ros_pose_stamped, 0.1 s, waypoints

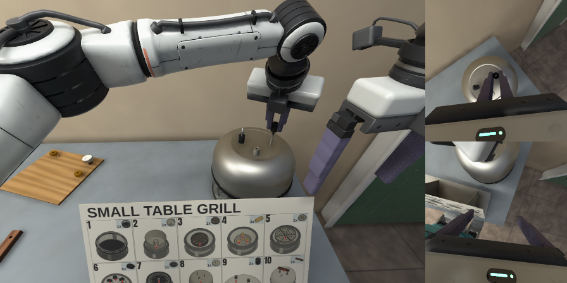R 369 -200 312, 0 0 -100, 26 -97 0, 128. L 565 -116 283, 44 -17 -88, -35 -94 0, 16. Base. Camera 155 9 551, 77 8 -63, 10 -99 0
right_pose: {position: {x: 0.3690, y: -0.2003, z: 0.3122}, orientation: {x: 0.992, y: 0.130, z: 0.000, w: 0.001}}
right_gripper: {position: 0.1280}
left_pose: {position: {x: 0.5647, y: -0.1162, z: 0.2833}, orientation: {x: 0.955, y: -0.172, z: 0.239, w: 0.044}}
left_gripper: {position: 0.0159}
base: {forward: 0.0000, left: 0.0000, turn_left: 0.000}

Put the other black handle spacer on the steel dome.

right_pose: {position: {x: 0.3693, y: -0.1999, z: 0.3126}, orientation: {x: 0.992, y: 0.126, z: -0.001, w: 0.003}}
left_pose: {position: {x: 0.5643, y: -0.1164, z: 0.2747}, orientation: {x: 0.955, y: -0.173, z: 0.239, w: 0.044}}
left_gripper: {position: 0.0099}
base: {forward: 0.0004, left: 0.0000, turn_left: -0.001}
